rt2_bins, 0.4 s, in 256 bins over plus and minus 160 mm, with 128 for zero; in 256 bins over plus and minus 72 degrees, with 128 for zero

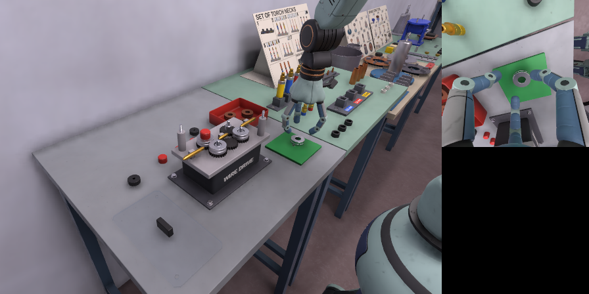R 358 -174 56, 1 0 -100, -66 76 0, 57, tips 0 -35 147, 32 18 147, -33 18 147. Base. Camera 68 484 467, 54 -60 -59, -73 -68 3

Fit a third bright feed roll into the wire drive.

0 128 128 115 128 128 128 152 128 128 128 128 128 128 128 128 128 128 128 128
